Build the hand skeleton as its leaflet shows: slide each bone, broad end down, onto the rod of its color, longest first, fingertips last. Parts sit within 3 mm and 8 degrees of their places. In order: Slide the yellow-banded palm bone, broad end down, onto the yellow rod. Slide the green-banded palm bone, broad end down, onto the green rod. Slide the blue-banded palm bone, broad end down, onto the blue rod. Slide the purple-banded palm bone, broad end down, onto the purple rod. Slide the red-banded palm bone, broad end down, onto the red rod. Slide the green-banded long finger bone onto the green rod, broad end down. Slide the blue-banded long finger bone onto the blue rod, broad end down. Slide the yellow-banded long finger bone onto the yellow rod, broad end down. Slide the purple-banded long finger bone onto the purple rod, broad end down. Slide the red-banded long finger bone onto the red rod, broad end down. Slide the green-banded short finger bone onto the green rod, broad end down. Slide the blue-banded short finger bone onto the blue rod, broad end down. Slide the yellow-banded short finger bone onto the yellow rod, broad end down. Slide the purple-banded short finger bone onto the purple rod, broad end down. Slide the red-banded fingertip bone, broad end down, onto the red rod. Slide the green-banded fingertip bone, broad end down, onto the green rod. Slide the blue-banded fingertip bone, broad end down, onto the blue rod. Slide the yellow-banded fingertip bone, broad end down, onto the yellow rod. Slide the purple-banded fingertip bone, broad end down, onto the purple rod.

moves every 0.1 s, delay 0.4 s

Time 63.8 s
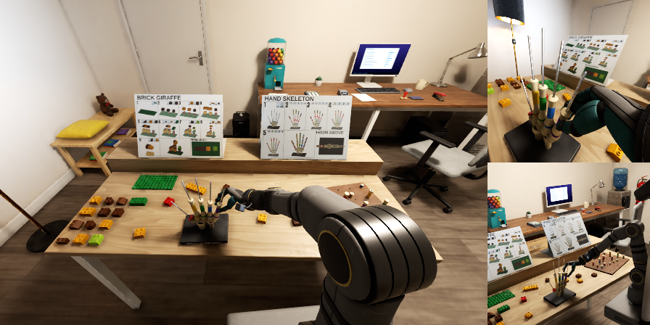C538 R481630357434575489467484593013t512527605i520554606m506552606e535552279

hold
R505500502
R513500504
R525500507501500498500t500498500i500503500m500502500
R537500509502499495500
R548500512504498492500
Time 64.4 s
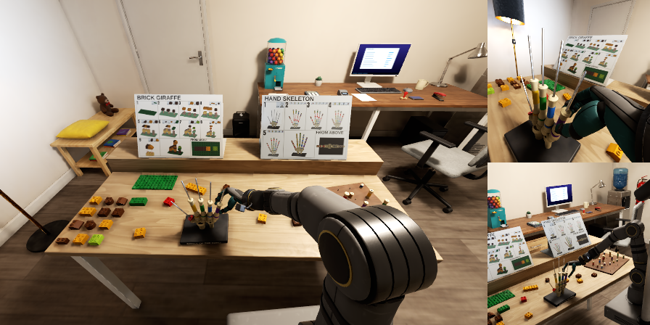C538 R482630357434575489467484593021t512522605i520556606m506556606e535552279

R558502514505497488500
R564504515507497485500
R567504515508497482500
R567504515509497481500
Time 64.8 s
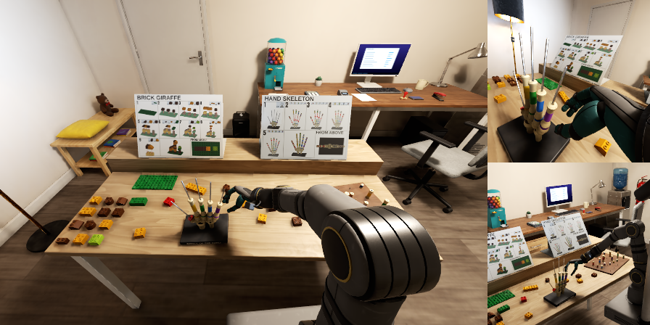C538 R493630359438578490466484592025t512521605i520558606m506558606e537552279

R567505515509496480500
R567505515509496479500
R566505515510496479500
R566505515510496479500
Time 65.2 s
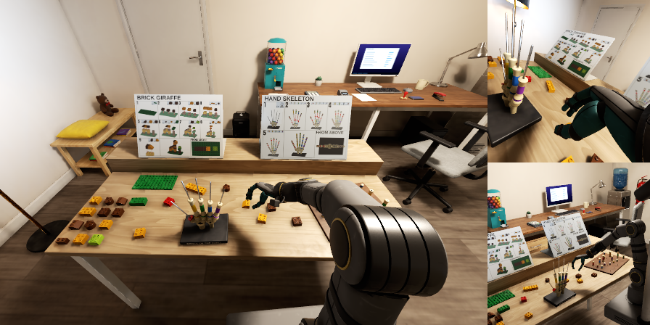C538 R512632364451587495460483590025t512520605i520559606m506558606e539552280

R565506515510496479500
R565506514510496478500
R565506514510496478500
R565506514510496478500
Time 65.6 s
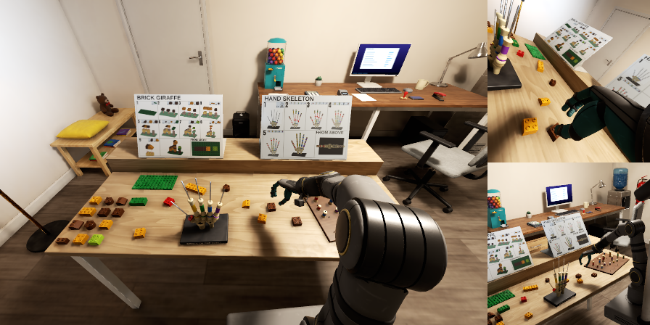C538 R536634368474596503452484586025t512520605i520559606m506558606e542553282

R566507515510497479500
R566507515510497479500
R566507515510497480500
R566507514509496481500
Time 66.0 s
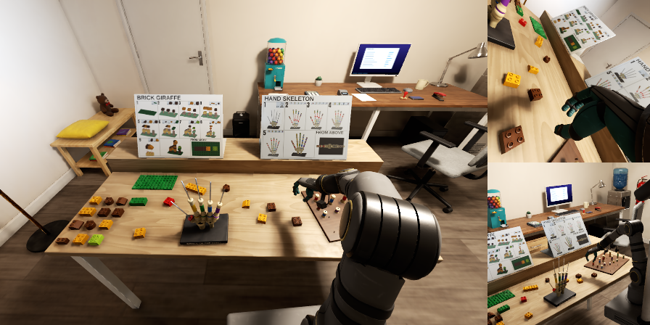C538 R562636374502599515443488581025t512520605i520559606m506558606e546555287

R565508514509497482500
R561510514508497484500
R552511513507498486500
R540511510505498490500
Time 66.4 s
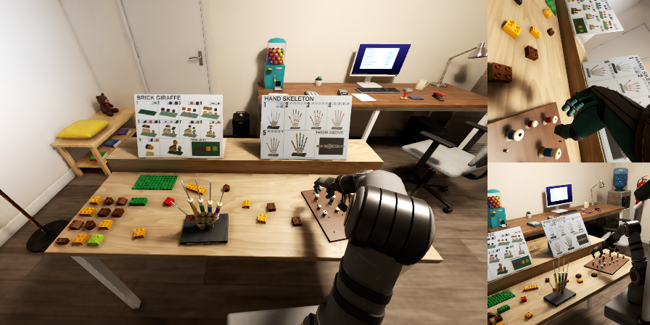C538 R585639379524593527437494578025t512520605i520559606m506558606e552559293

R525511507503499493500
R514508504
R505505502501500498500
R502501501
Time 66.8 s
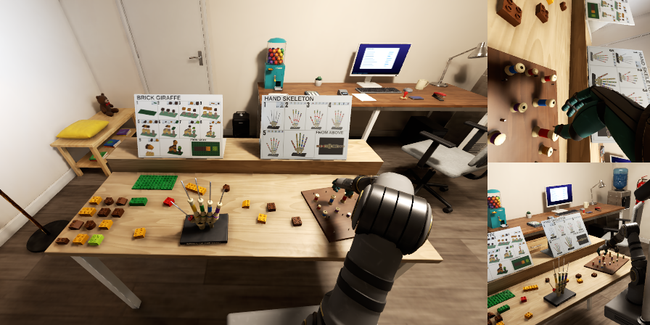C538 R605642383538586535434499575025t512520605i520559606m506558606e559564298

hold
hold
hold
hold
